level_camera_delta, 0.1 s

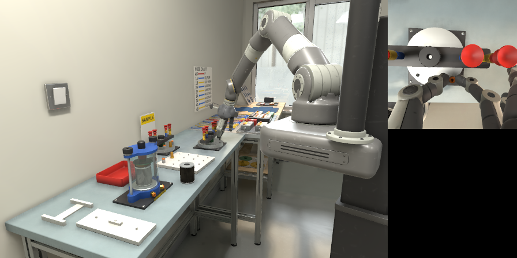R 143 339 1360, -24 96 14, 40 -3 92, 10, tips 0 -18 176, 30 111 167, 0 15 178, -30 116 165. Base. Camera 1257, -1 22 98, 100 3 0

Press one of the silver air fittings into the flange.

R500508500501500501490t500503499i500500500m500495498r500500500 B500500500
